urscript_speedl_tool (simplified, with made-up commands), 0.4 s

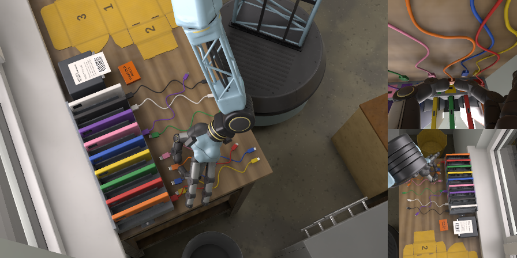R -41 1281 341, -57 76 -31, 37 -10 -92, 8, tips 0 -18 158, 30 127 154, 0 14 161, -30 126 155. Camera 2052, 0 94 34, 100 0 0

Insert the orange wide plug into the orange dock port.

speedl(in_tool([-0.024, 0.087, -0.006, 0.15, 0.07, -0.21]), a=5)
rq_move(255)
set_thumb([0.000, 0.000, 0.000])
set_index([0.000, 0.000, 0.000])
set_middle([0.000, 0.000, 0.000])
set_ring([0.000, 0.000, 0.000])
